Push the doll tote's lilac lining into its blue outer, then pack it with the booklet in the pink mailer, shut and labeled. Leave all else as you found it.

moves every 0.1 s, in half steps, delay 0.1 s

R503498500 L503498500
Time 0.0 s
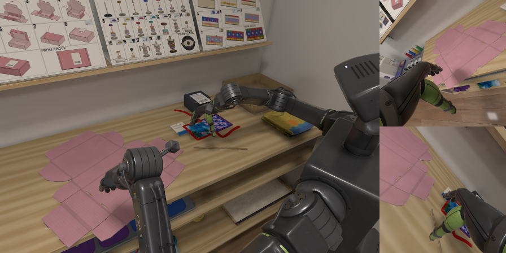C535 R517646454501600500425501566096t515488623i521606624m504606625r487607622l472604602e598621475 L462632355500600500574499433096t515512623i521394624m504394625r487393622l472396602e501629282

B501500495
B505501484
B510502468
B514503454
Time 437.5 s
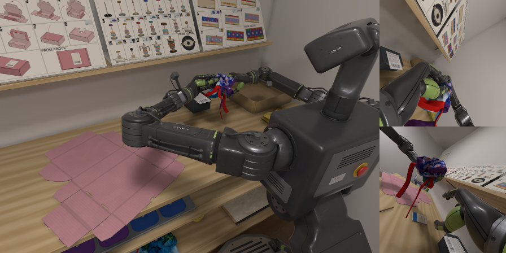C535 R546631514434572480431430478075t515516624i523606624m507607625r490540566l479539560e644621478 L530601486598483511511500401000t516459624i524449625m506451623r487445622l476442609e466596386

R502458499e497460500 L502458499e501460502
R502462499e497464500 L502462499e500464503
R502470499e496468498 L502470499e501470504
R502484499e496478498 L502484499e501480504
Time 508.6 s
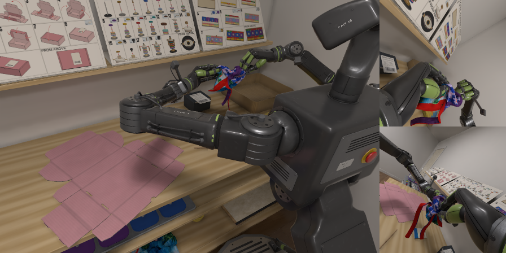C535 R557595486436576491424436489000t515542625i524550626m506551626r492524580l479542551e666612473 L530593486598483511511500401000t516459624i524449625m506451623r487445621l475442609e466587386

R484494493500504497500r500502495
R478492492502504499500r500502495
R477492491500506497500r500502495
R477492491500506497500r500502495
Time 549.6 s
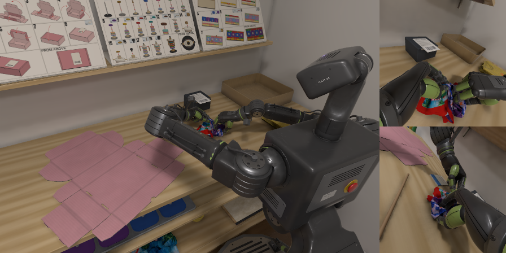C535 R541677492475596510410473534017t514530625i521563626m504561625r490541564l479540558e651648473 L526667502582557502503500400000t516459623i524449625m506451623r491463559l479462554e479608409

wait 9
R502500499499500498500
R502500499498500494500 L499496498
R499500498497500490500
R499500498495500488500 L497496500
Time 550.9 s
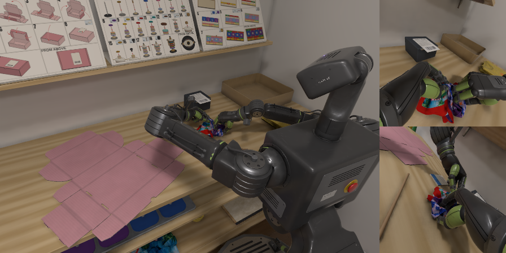C535 R542677492477597509409475534016t514531624i521563626m504561626r490541564l479540558e650648474 L526666502582557502503500400000t516459624i524449625m506451623r491463559l479462554e479608409

R499500498494500487500t501499500 L497496500
R499500498494500487500 L497496500
R499498498497500490500
R500500497498500494500 L500496500
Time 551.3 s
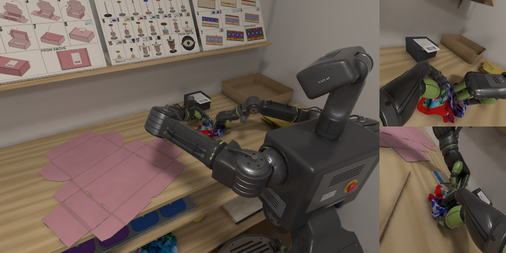C535 R541677492486599505407485535017t515530624i521563626m504561625r490541564l479540558e646645475 L525666502582557502503500400000t516459624i524449625m506451623r491463559l479462554e479608409

R502500499
Rt499500500
hold
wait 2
R502500499500500497500t501499500i501501500m501503500r500500502l500500502
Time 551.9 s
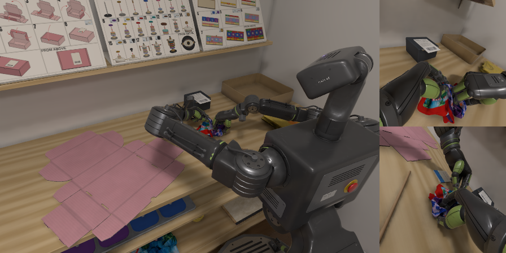C535 R541677492489599504407488535017t514530624i521563626m504561625r490541564l479540558e645644476 L525666502582557502503500400000t516459624i524449625m506451623r491463559l479462554e479608409

R504500499t501487500i503515499m503518499 L502496499
R506500498499500496500t501475500i504530498m504534498 L503496497
R507498499t500467500i503544496m504547496 L505496496
R507498499499500496500t500465497i502543491m503546492 L505496496
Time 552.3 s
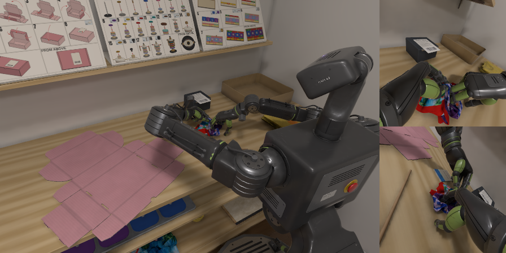C535 R542677492491600504407491535055t515515625i525586625m507584625r490541566l479539560e644643476 L525666502582557502503500400000t516459623i524448626m506451623r491463559l479462554e479608409

R507500499498500494500t500469494i499517497m501538490r500499500 L512500495500502500500
R504498499t501479493i498497502m499526491 L518502493
R503492500500500500500t501489495i498489505m498515494
R502488499500500500500t500500499m497508497 L521502490
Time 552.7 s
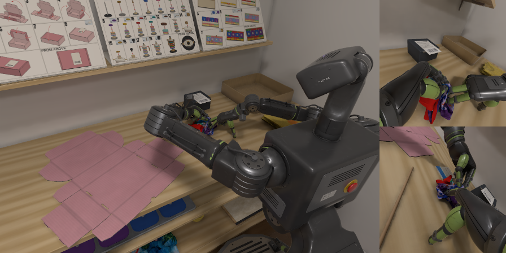C535 R545678491495600502407494535096t516477619i524609623m509621620r490540566l479539560e645643476 L525665502582557503504500400000t516458623i524448626m506451623r491463559l479462554e479607408

R500488500t499508504i500495502m497504499
R500490500500500500500t499510505m497500500 L516502491
R501492502m497498501 L516502491
R503492500499500498500m497496501 L516500491
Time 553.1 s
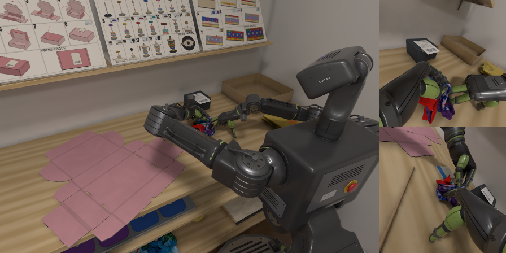C535 R545678491495600502407495535096t515486622i524605625m508619622r490540566l479539560e646643476 L526665502582557503503500400000t516458623i524448626m506451623r491463559l479462554e479607408

R503492500i500501500m497496501
R503494500m497496501 L512498493
R506496500m498496501 L510498494
R507496499m498496500 L510496494
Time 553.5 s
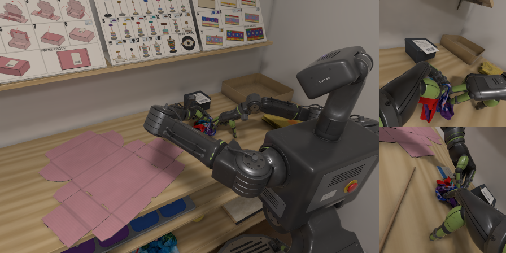C535 R546677490495600502406495535096t515487623i524604625m506611624r490540566l479539560e647642476 L527665501582557502503500400000t516458623i524448626m506451623r491463559l479462554e479606408

R507496499m499497500 L509496495
R506498498500500497500m500498500 L507498496
R506498498m500498501 L507498496
R505498496499500498500
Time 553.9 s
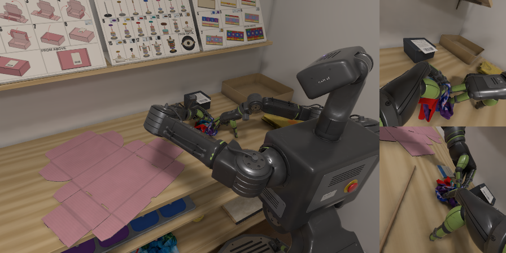C535 R548677490497600502406496535096t515487623i524604625m505607624r490540566l479539560e647642476 L529664501582557502502500400000t516459623i524448626m506451623r491463559l479462554e479606408

R507496496 L505496496
R507498496m501499501 L505496496
R507498496 L505496496
R506498498m501500500 L503496497
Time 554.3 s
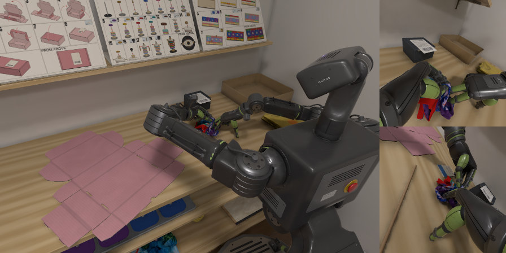C535 R549677490497600501406497535096t515487623i524604625m506606626r490540566l479539560e649642476 L529664500582557502502500400000t516459623i524448626m506451623r491463559l479462554e479606408

R506498498 L503496497
R506498495499500498500 L503496497
R507498496 L504496499
R507498496 L504496499
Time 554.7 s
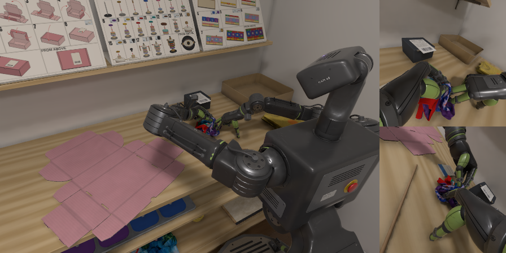C535 R550677489497600500406497535096t515487623i524604625m506606625r490540566l479539560e649642476 L530664500582557502502500400000t516459623i524448626m506451623r491463559l479462554e479605408

R507498496 L505496496
L503496497
R503498497
hold
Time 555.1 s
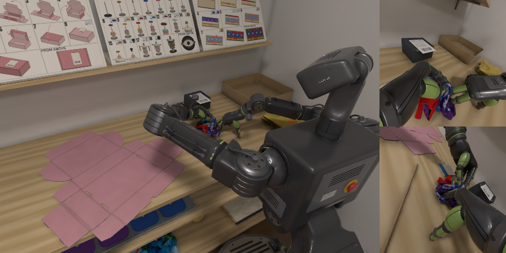C535 R551677489497600501406497535096t515487623i524604625m506606625r490540566l479539560e650642476 L530663500582557502502500400000t516459623i524448626m506451623r491463559l479462554e479605408

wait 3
R500498500500500497500
R500500500498500494500
R499500498496500493500
R500500497499500493500
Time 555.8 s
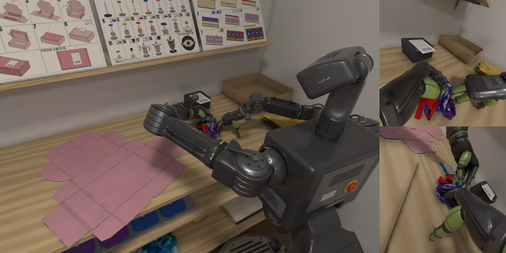C535 R551677489500600499406501535096t515487623i524604625m506606625r490540566l479539560e649642476 L530663500582557502502500400000t516459623i524448626m506451623r491463559l479462554e479605408

R500500497499500493500
R500500500498500494500
Ri500502499
hold
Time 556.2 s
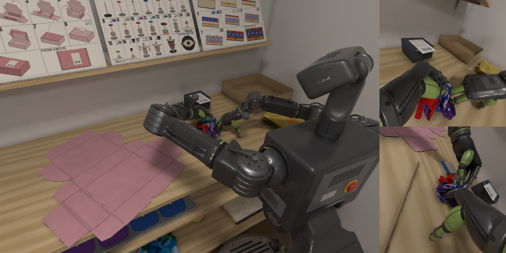C535 R551677489505600498406505535096t515487623i524604625m506606625r490540566l479539560e647641477 L530663500582557502502500400000t516459623i524448626m506451623r491463559l479462554e479605408

Ri500503499 L502498499
hold
Ri500504498
Ri500502499m500500501
Ri500501500
R505502496i500501500
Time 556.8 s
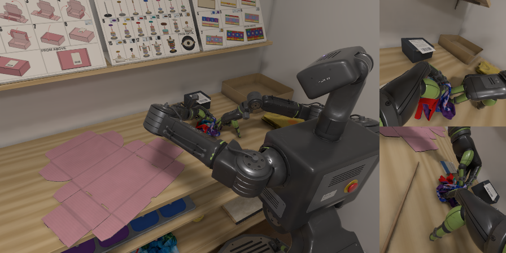C535 R551677489504600498406505535096t515487623i523605625m506606625r490540566l479539560e647641477 L530663500582557502502500400000t516459623i524448626m506451623r491463559l479462554e479605408

R507502496 L502500499
R512502495 L502502499
R518502493 L502502499
R522502492 L503504497
